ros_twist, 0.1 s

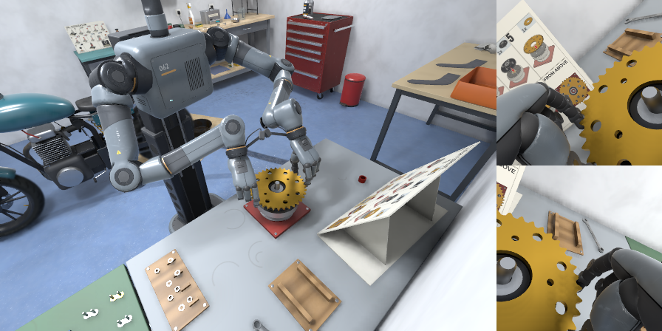R 522 -127 115, 2 3 -100, 77 -63 0, 28, tips 12 18 123, 27 80 124, 6 44 72, -13 40 64. L 610 42 118, 3 -1 -100, -94 33 -3, 28, tips 17 -16 124, 26 -77 125, 6 -44 75, -13 -40 67. Base. Camera 851 -485 668, -51 56 -66, 77 63 -6

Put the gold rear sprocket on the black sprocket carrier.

right_twist: {linear: {x: 0.000, y: 0.000, z: 0.000}, angular: {x: 0.00, y: 0.00, z: 0.00}}
right_gripper: {position: 0.025}
right_thumb: {thumb_x: 0.000, thumb_y: 0.000, thumb_z: 0.000}
right_index: {index_x: 0.000, index_y: 0.000, index_z: 0.000}
right_middle: {middle_x: 0.000, middle_y: 0.000, middle_z: 0.000}
right_ring: {ring_x: 0.000, ring_y: 0.000, ring_z: 0.000}
left_twist: {linear: {x: 0.002, y: -0.004, z: -0.011}, angular: {x: 0.00, y: 0.00, z: 0.00}}
left_gripper: {position: 0.013}
left_thumb: {thumb_x: 0.000, thumb_y: 0.000, thumb_z: 0.000}
left_index: {index_x: 0.000, index_y: 0.000, index_z: 0.000}
left_middle: {middle_x: 0.000, middle_y: 0.000, middle_z: 0.000}
left_ring: {ring_x: 0.000, ring_y: 0.000, ring_z: 0.000}
cmd_vel: {linear: {x: 0.000, y: 0.000}, angular: {z: 0.00}}
